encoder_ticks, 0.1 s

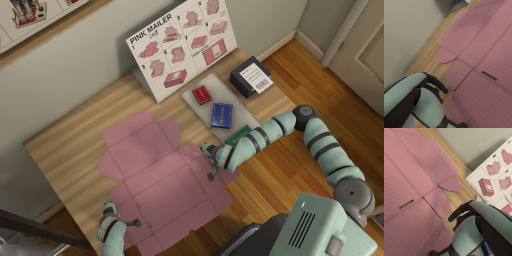R joints 77 40 -69 111 80 -110 123, 493 -50 888, -9 0 -100, 99 -6 -9, 41, tips 13 1 102, 13 72 99, 5 36 62. L joints 46 73 -37 102 85 -73 47, 543 336 887, -9 2 -100, -98 19 9, 41, tips 13 -1 102, 13 -73 100, 5 -36 62. Torso joints 217. Base. Camera 217 257 2222, 28 -23 -93, -64 -77 0
2925,2506,1269,3312,2964,795,3451,41,13,1,102,13,72,99,5,36,62,2567,2881,1629,3212,3013,1221,2585,41,13,-1,102,13,-73,100,5,-36,62,217,0,0,2048

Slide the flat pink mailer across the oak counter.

2923,2515,1281,3303,2913,842,3325,28,13,12,90,14,64,91,5,36,63,2573,2869,1644,3188,3015,1258,2459,28,13,-12,90,14,-64,91,5,-36,62,217,0,0,2048
